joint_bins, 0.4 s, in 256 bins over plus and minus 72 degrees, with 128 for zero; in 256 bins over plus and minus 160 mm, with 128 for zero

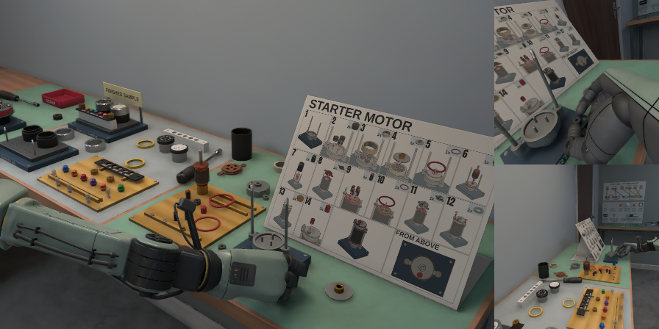R joints 12 17 65 61 -45 -13, 729 60 22, 22 76 -61, 97 -22 8, 8, tips 22 37 129, 24 76 131, 8 52 89, -13 49 79. Torso joints 745. Base. Camera 764 -689 580, -10 90 -42, 99 11 -1

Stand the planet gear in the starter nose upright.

125 127 139 104 124 146 19 128 128 128 128 128 128 128 128 128 128 128 129 128 128 128 128
